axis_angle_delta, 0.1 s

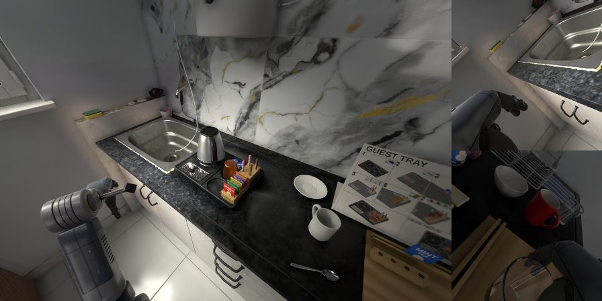R 162 -729 945, 0 0 -100, -59 -81 0, 73, tips 15 5 124, 24 97 126, 6 89 125, -10 42 56, -22 42 51. L 442 394 1007, 21 13 -97, -83 -50 -25, 96, tips 15 12 123, 24 -106 124, 7 -106 125, -10 -40 66, -22 -39 60. Base. Camera 119 1 1474, 80 2 -60, 3 -100 0

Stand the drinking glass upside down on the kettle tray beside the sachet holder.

right position: 0.4 0.9 0.2; rotation: -0.13 -0.69 0.71 2.8; gripper: 5.8; thumb: 0.1 2.3 -0.1; index: 0.0 -0.6 0.1; middle: 0.0 -1.5 -0.2; ring: 0.0 0.0 0.0; little: 0.1 -0.1 0.1
left position: 0.0 0.0 0.0; gripper: 9.3; thumb: 0.0 -0.4 0.1; index: 0.0 0.8 0.1; middle: 0.0 0.6 0.0; ring: 0.0 0.0 0.0; little: -0.1 0.0 0.0
base: 0.0 0.0 0.0
